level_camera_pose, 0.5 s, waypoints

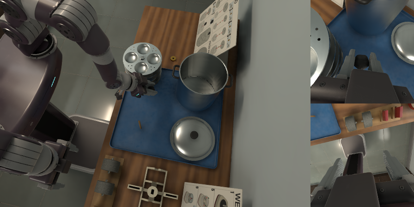R -266 630 63, 0 100 0, -24 0 -97, 94. L -15 834 421, 66 73 17, 25 0 -97, 34. Base. Camera 971, 0 92 39, 100 0 0
R434658266500600500476500403094 L496708355566573517525500403034 B500500500

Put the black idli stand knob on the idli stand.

L493684366567573514520500402024
